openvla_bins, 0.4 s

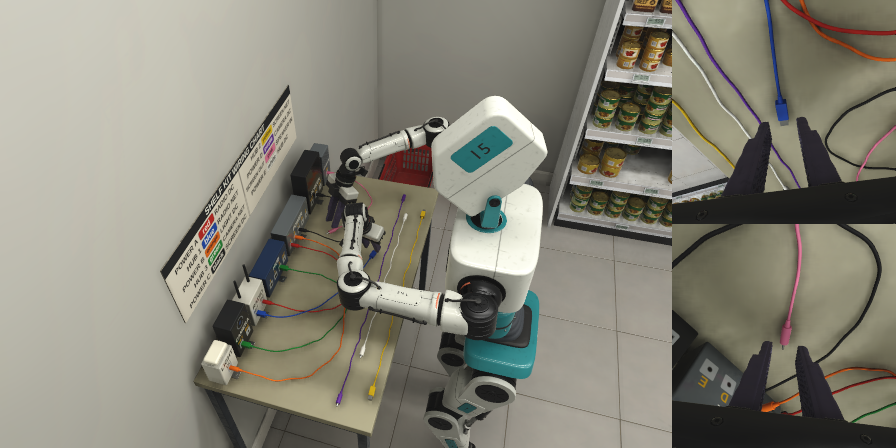R -13 -10 1922, -24 79 56, 52 59 -62, 29. L 124 75 1829, 25 41 88, -85 -33 40, 32. Base. Camera 1431, -6 -69 -72

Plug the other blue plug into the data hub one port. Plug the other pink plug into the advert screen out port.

129 142 142 128 128 128 58 130 143 142 128 128 128 63 128 128 128
